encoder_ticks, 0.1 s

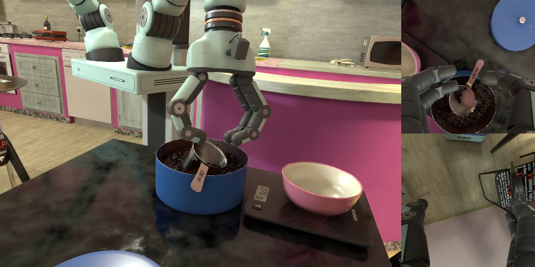R joints -31 57 -7 65 -36 80 -80, 659 62 977, 0 0 -100, 0 100 0, 152, tips 0 -92 177, 15 90 178, -15 90 178. L joints 73 30 24 84 162 -49 -55, 414 799 906, 16 17 -97, 87 -50 6, 38, tips 0 31 158, 15 -29 160, -15 -29 160. Torso joints 508. Camera 760 1061 1074, -71 -62 -33, -67 74 6
1692,2695,1974,2790,1636,2963,1143,152,0,-92,177,15,90,178,-15,90,178,2882,2388,2324,3001,3888,1496,1422,38,0,31,158,15,-29,160,-15,-29,160,508

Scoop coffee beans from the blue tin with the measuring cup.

1692,2695,1974,2790,1636,2963,1143,152,0,-92,177,15,90,178,-15,90,178,2965,2464,2463,2909,3915,1363,1356,38,0,31,158,15,-29,160,-15,-29,160,508
